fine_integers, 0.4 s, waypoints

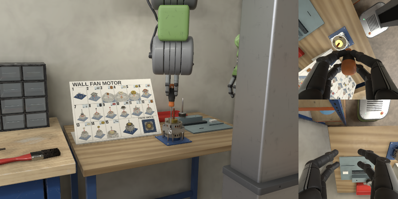R 457 -403 206, 0 0 -100, 0 100 0, 48, tips 19 -32 146, 18 32 147, -18 32 147, -18 -32 147. L 493 -39 235, 0 0 -100, -85 52 0, 7, tips 19 13 146, 18 -11 146, -18 -11 146, -18 12 146. Base. Camera -519 538 423, 89 -41 -19, -42 -91 1
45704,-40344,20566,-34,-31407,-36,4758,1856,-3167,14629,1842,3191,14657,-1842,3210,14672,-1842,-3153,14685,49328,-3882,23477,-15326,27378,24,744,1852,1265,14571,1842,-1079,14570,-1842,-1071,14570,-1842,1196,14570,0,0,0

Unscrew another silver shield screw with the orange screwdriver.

45714,-40345,20573,-38,-31404,-36,4763,1856,-3165,14625,1842,3200,14730,-1842,3137,14658,-1842,-3161,14679,49401,-3923,23266,-24445,19677,58,0,1752,269,14167,1942,722,13766,-1742,625,13766,-1742,-903,13574,-5,1,0
